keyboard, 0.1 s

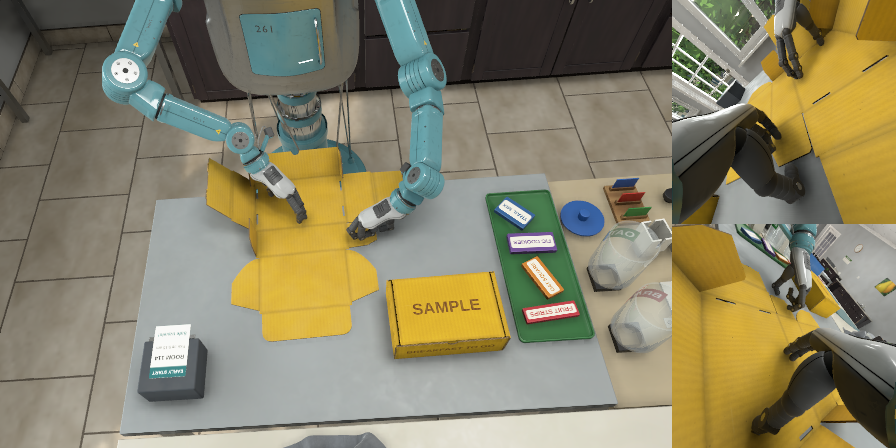R -187 1155 792, 3 100 -3, 73 -4 -68, 96, tips 15 -13 122, 21 104 124, 4 103 126. L 26 1170 704, -10 99 -3, 94 10 34, 29, tips 16 -17 107, 16 -77 108, 6 -44 75. Base. Camera 1950, -4 84 53, 100 5 0

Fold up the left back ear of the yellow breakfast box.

R> x9 L> a4
